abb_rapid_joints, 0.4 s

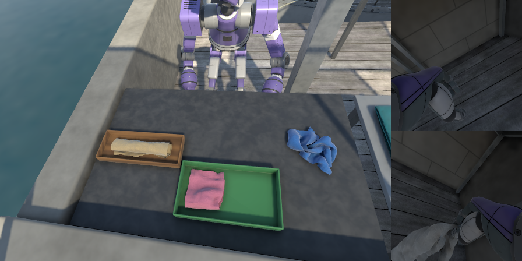R joints 19 16 -10 86 -20 -35 51, 389 -257 383, 4 -1 -100, 94 -33 4, 0, tips 17 44 122, 21 57 125, 5 55 125, -13 51 121. L joints 34 28 -22 85 21 -39 23, 452 223 419, -9 -13 -99, -100 0 9, 39, tips 15 -20 124, 21 -74 125, 4 -74 125, -13 -74 122. Torso joints 246. Base. Camera 1200 56 1647, -51 -16 -85, -14 98 -11
T_ROB_R: MoveAbsJ [19.0,15.5,-10.4,86.2,-20.3,-34.7,51.2], vmax, fine, tool0;
T_ROB_R: g_MoveTo 0.0;
T_ROB_R: Set_thumb [16.9,43.8,122.0];
T_ROB_R: Set_index [21.3,57.0,125.4];
T_ROB_R: Set_middle [4.6,55.0,124.6];
T_ROB_R: Set_ring [-12.6,50.9,121.3];
T_ROB_L: MoveAbsJ [33.6,28.3,-21.9,84.8,21.1,-39.3,22.9], vmax, fine, tool0;
T_ROB_L: g_MoveTo 39.2;
T_ROB_L: Set_thumb [14.8,-19.8,124.2];
T_ROB_L: Set_index [20.8,-74.1,125.2];
T_ROB_L: Set_middle [3.8,-73.9,125.2];
T_ROB_L: Set_ring [-12.7,-74.3,121.6];
Set_torso [246.3];
Set_base [0.0,0.0,0.0];

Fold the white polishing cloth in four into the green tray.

T_ROB_R: MoveAbsJ [19.0,15.6,-10.4,86.3,-20.3,-34.7,51.2], vmax, fine, tool0;
T_ROB_R: Set_thumb [18.8,66.7,110.4];
T_ROB_R: Set_index [19.6,40.0,117.8];
T_ROB_R: Set_middle [4.8,47.1,120.6];
T_ROB_R: Set_ring [-12.6,50.8,121.3];
T_ROB_L: MoveAbsJ [33.6,28.3,-21.8,84.9,21.0,-39.3,23.0], vmax, fine, tool0;
T_ROB_L: g_MoveTo 39.3;
T_ROB_L: Set_thumb [14.9,-19.6,124.2];
T_ROB_L: Set_index [20.7,-73.7,125.2];
Set_base [-18.4,-16.4,0.0];
